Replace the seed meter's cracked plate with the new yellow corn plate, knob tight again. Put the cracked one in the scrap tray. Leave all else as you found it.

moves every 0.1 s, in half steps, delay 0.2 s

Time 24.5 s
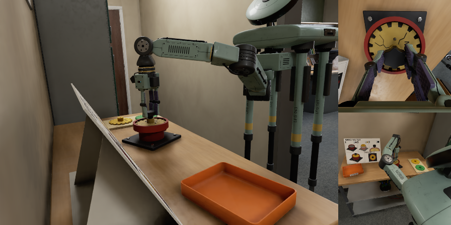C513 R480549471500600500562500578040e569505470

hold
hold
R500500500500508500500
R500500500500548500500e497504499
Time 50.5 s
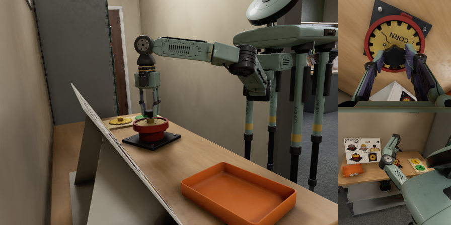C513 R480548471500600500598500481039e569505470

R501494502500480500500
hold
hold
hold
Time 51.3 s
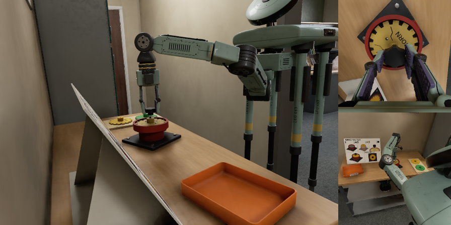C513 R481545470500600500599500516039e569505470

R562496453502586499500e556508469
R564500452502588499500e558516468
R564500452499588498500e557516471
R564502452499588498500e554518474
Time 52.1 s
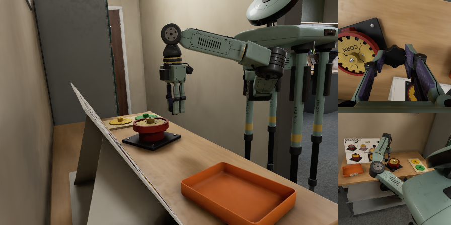C513 R506543451500600500552500415039e590509459

R516568486499588498500e520548480
R508578492500586500500e520530487
R504580498500584500500e519526489
R503572501500574500500e513532490
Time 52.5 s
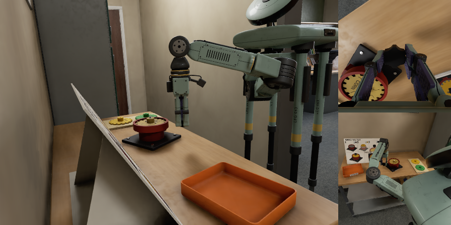C513 R511555448500600500490500401039e597517454

R500558500500556500500e505534491
R500542500500538500500e504526494
R500530500500522500500
R500522500500508500517
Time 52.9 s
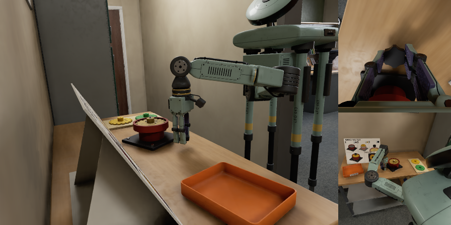C513 R511569447500600500444500417039e599524452

R500514500
hold
hold
hold
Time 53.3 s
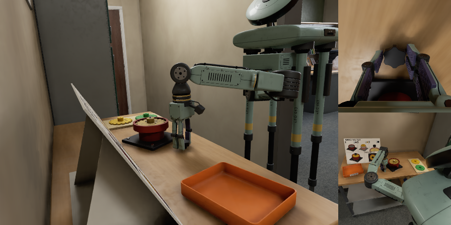C513 R511573447500600500439500421051e600527452

hold
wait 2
R500480500500518500500
R500456500498540501500
R498430501496560506500e502472505
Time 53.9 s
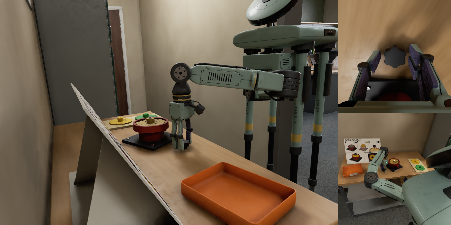C513 R511573447500600500438500422057e600527452

R498416501493574510500e510468507
R495414502490580511500e510470507
R490418507485582511500e505474507
R480430515483582510500e496480506
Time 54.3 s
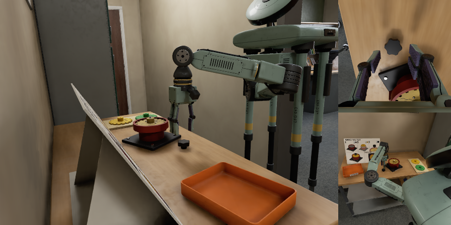C513 R511558448495600497410494458056e600522453

R469444524481582511500e489488505
R454462535478580510500e478492505
R443478545477578508497e469496505
R433492556475578507500e461500506
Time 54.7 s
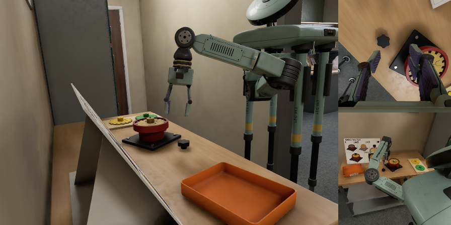C513 R505544452483598491403485518057e600518454

R425502564470578507496e453504508
R428506560472568506500e456504509
R436506552474558505500e460504509
R453504538480544504500e473500508
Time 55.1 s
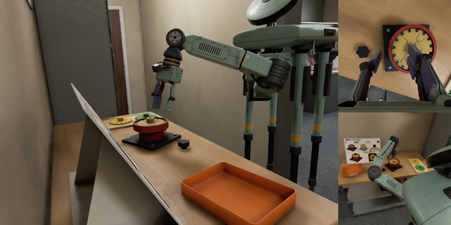C513 R491542464472595484430490570052e592518455

R468504527486530502500
R483502512494514501500
R495500504498504501500
hold
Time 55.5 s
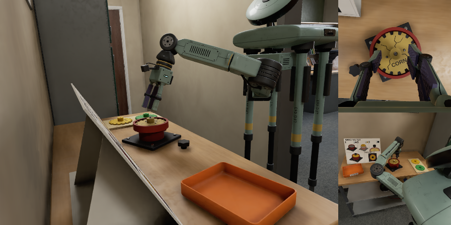C513 R482543471465592481453500588052e585518457

R502500499
hold
hold
R500516500
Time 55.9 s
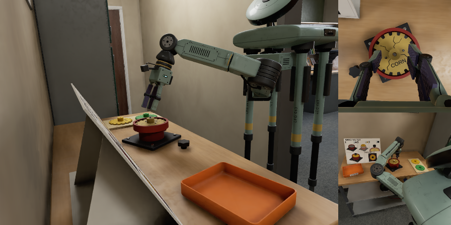C513 R482543471465592481453500588052e584518457

R500532500500500500495
R500540500
R500534500500500500493
R500530500
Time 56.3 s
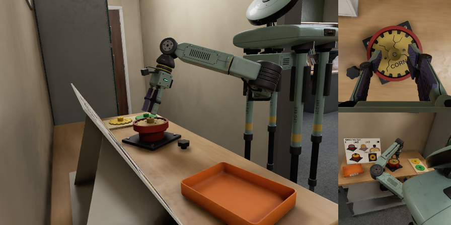C513 R482548471465592481453500588049e585520457

R500524500
R500514500
R500504500
hold
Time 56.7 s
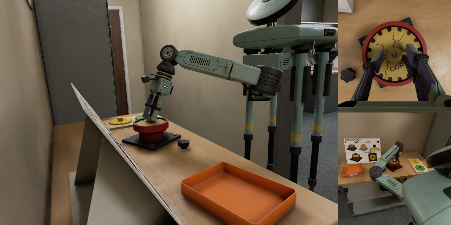C513 R482554471465592481453500588045e585523456

R500500500500500500460
R500500500500500500460
R500500500500500500460
R500500500500500500461
hold
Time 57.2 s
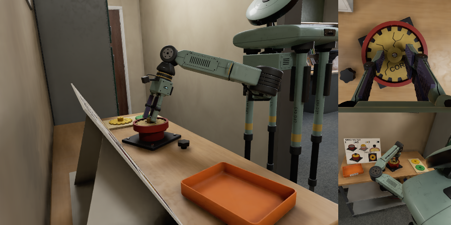C513 R482554471465592481453500588039e585524455

hold
hold
hold
hold
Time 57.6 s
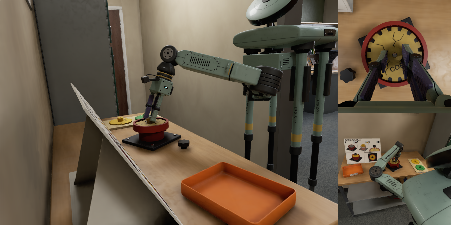C513 R482554471465592481453500588028e585524455

hold
R500482500
R500462500e499476507
R501434497500498500500e497460512
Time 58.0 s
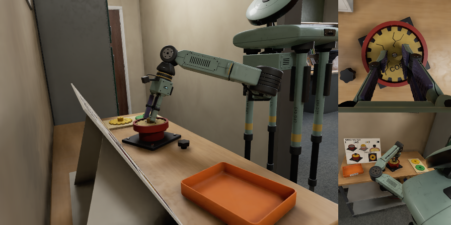C513 R482554471465592481453500588027e585524455

R507416490500494500500e498456514
R523422464500488500500e512464508
R541448434500482500500e534478498
R551470412500480500500e551490491
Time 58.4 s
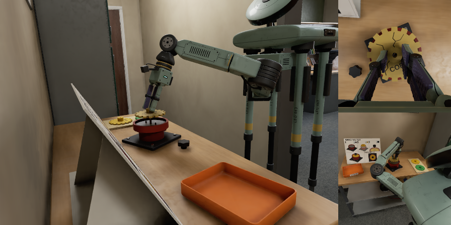C513 R482541470465592481452500588027e585517458

R552488409500480500500e550498489
R555498406500480500500e552504488
R557504405500480500500e552508488
R559508406498480501500e552510490
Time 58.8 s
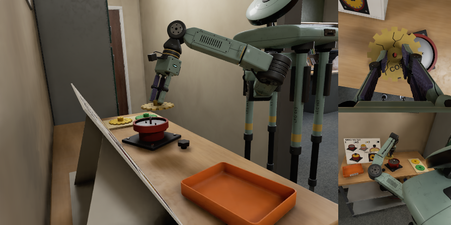C513 R492534454468592476440500580027e593514456

R559510406497478499500e547510492
R560512408499478498500e541510495
R557512411500480500500e540508496
R557512411500480500500e535510495
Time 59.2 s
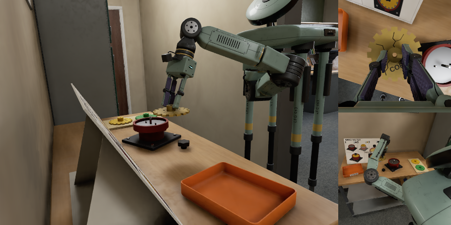C513 R504535434472591471429500570027e604516454

R558512409500480500500e531508497
R558514409500480500500e528508499
R558512409498480501500e526506499
R559512411497480499500
